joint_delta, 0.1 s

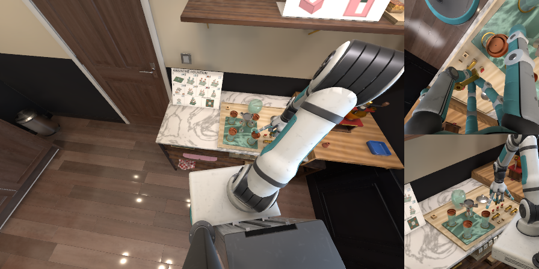R joints 45 28 118 -1 34 -15, 386 -325 1060, 0 -1 -100, 87 -49 0, 11, tips 0 -13 146, 99 -32 140, 7 11 146, -7 11 146, -100 -32 140. Torso joints 862. Base. Camera 8 176 1792, 50 -6 -86, -13 -99 0

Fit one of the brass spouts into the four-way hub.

R464473502502524623489t500516489i500500500m495486492r506485491l499500500 B500500500
